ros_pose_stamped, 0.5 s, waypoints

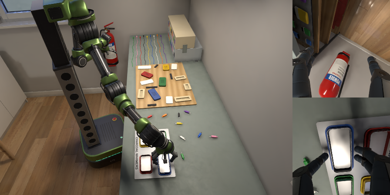R 261 -862 896, -4 0 -100, -94 34 3, 63, tips 0 -40 145, 12 40 147, -12 39 147. L 282 427 865, 33 35 -88, -94 6 -33, 126, tips 0 75 145, 12 -74 147, -12 -74 147. Base. Camera 21 -1331 1813, 25 70 -67, 92 -38 -6
right_pose: {position: {x: 0.2606, y: -0.8617, z: 0.8956}, orientation: {x: 0.574, y: -0.819, z: -0.010, w: 0.014}}
right_gripper: {position: 0.0627}
right_thumb: {thumb_x: 0.0000, thumb_y: -0.0404, thumb_z: 0.1454}
right_index: {index_x: 0.0115, index_y: 0.0398, index_z: 0.1468}
right_middle: {middle_x: -0.0115, middle_y: 0.0390, middle_z: 0.1465}
left_pose: {position: {x: 0.2816, y: 0.4266, z: 0.8654}, orientation: {x: -0.685, y: 0.685, z: 0.004, w: 0.248}}
left_gripper: {position: 0.1261}
left_thumb: {thumb_x: 0.0000, thumb_y: 0.0752, thumb_z: 0.1454}
left_index: {index_x: 0.0115, index_y: -0.0741, index_z: 0.1465}
left_middle: {middle_x: -0.0115, middle_y: -0.0741, middle_z: 0.1465}
base: {forward: 0.0000, left: 0.0000, turn_left: 0.000}

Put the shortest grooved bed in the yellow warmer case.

right_pose: {position: {x: 0.3214, y: -0.8769, z: 0.9547}, orientation: {x: 0.767, y: -0.616, z: 0.067, w: 0.169}}
right_gripper: {position: 0.0645}
right_thumb: {thumb_x: 0.0000, thumb_y: -0.0410, thumb_z: 0.1454}
right_index: {index_x: 0.0115, index_y: 0.0409, index_z: 0.1468}
right_middle: {middle_x: -0.0115, middle_y: 0.0401, middle_z: 0.1465}
left_pose: {position: {x: 0.2817, y: 0.4266, z: 0.8654}, orientation: {x: -0.685, y: 0.685, z: 0.004, w: 0.248}}
